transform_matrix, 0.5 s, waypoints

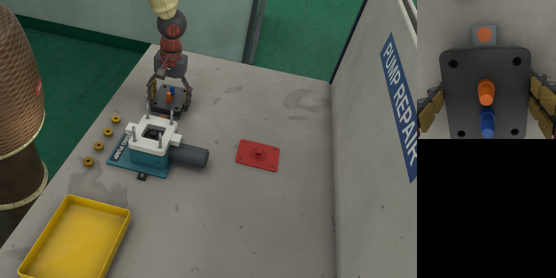R 583 21 17, -1 0 -100, -94 35 1, 99. Camera 524 -852 737, 16 69 -71, 99 -13 10
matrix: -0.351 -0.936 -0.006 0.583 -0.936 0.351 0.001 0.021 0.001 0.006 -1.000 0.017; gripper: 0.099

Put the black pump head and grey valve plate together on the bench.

matrix: -0.352 -0.936 -0.006 0.583 -0.936 0.352 0.000 0.021 0.002 0.005 -1.000 0.015; gripper: 0.111
